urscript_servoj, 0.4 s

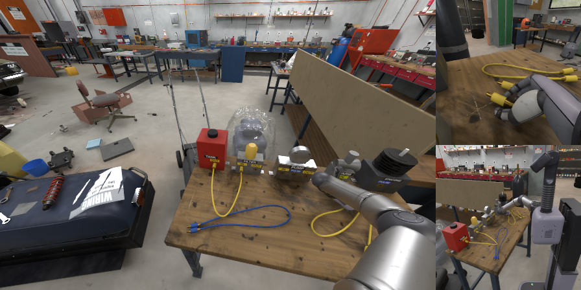R joints 86 77 58 68 54 86 9, 329 -660 13, 17 -69 -70, -98 -21 -2, 14, tips 12 21 104, 12 59 105, 6 37 62, -8 34 55. Torso joints 771. Base. Camera 133 -22 614, 75 -17 -64, -22 -98 0
servoj([1.5066, 1.3440, 1.0167, 1.1917, 0.9382, 1.5090, 0.1519])
rq_move(209)
set_thumb([0.012, 0.021, 0.104])
set_index([0.012, 0.059, 0.105])
set_middle([0.006, 0.037, 0.062])
set_ring([-0.008, 0.034, 0.055])
set_torso([0.771])
set_base([0.000, 0.000, 0.0000])

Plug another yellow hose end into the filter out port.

rq_move(235)
set_thumb([0.012, 0.026, 0.104])
set_index([0.012, 0.052, 0.105])
set_middle([0.006, 0.036, 0.061])
set_base([0.000, 0.000, 0.0001])
